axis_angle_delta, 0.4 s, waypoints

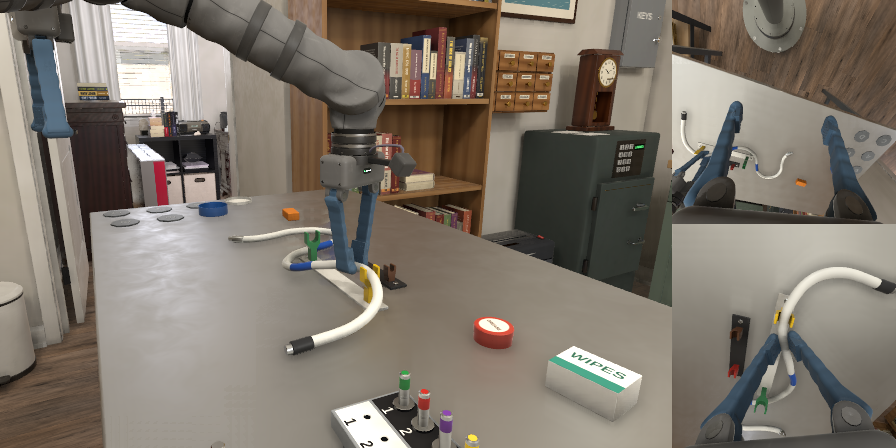R 599 -425 57, 0 0 -100, -98 19 0, 12. L 415 -33 254, 0 0 -100, 43 91 0, 124. Camera -3 -714 300, 85 45 -27, 47 -89 0

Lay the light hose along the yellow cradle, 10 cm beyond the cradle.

right position: 2.5 4.1 -1.1; rotation: 0.23 -0.05 0.97 1.7; gripper: 0.0
left position: 0.0 0.0 0.0
